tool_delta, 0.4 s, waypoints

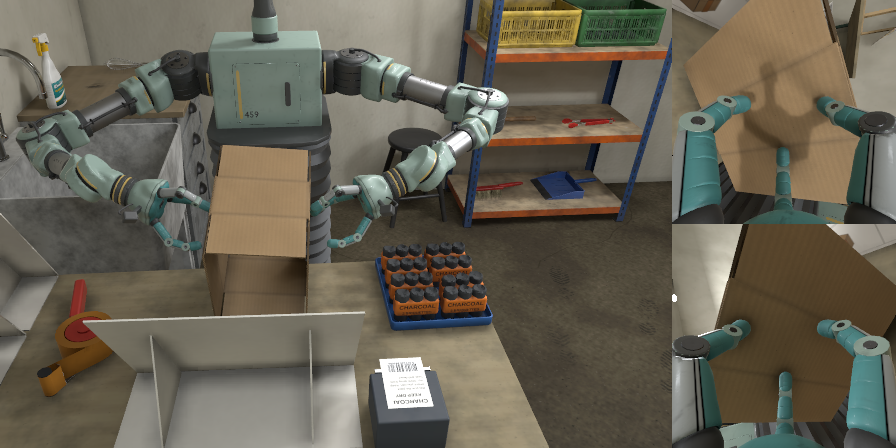R -260 606 989, 94 30 -17, -21 88 42, 85, tips 0 -50 146, 44 25 147, -43 28 146. L -25 618 1013, -89 34 -30, -18 -87 -45, 83, tips 0 49 146, 44 -25 147, -42 -26 146. Base. Camera 1695, 0 53 85, 100 0 0

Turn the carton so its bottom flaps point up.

R514478498487490542501t500501500i500500500m497494501 L501520504519492460502t500502501i500500500m496502500 B500500500
